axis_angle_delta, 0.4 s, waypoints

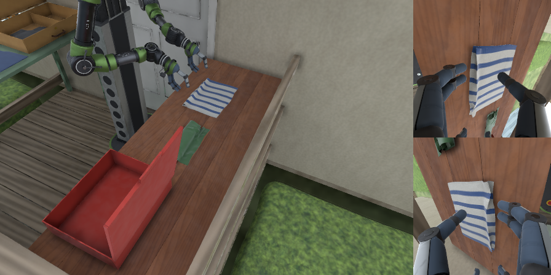R 361 -72 95, 55 -3 -84, -83 4 -55, 55, tips 0 -37 145, 12 36 147, -12 35 147. L 369 140 94, 55 -2 -84, 84 -3 55, 55, tips 0 37 145, 12 -35 146, -12 -36 147. Base. Camera 948 -1111 973, -26 63 -73, 91 42 4

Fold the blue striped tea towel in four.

right position: 2.9 -0.3 0.9; rotation: 0.65 -0.09 -0.75 22.6; gripper: 5.5; thumb: 0.0 0.0 0.1; index: 0.0 0.0 0.0; middle: 0.0 0.0 0.0
left position: -1.4 0.3 -1.2; rotation: -0.77 0.32 0.55 19.9; gripper: 5.6; thumb: 0.0 0.0 0.0; index: 0.0 0.0 0.0; middle: 0.0 0.0 0.0
